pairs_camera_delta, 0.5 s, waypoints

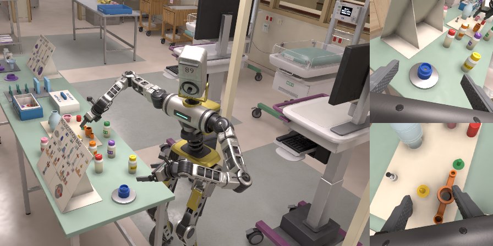R -583 1 2124, -61 55 58, 43 -38 82, 70. L -174 224 1625, -84 14 53, 45 -38 81, 110. Base. Camera 1159, 10 -88 -46

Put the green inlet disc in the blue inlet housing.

R: position x=-35 y=-23 z=+102 rotation rx=-2.2 ry=+17.4 rz=+9.1 | L: position x=+0 y=+1 z=+0 | base forward=+0 left=+0 turn_left=+0.0
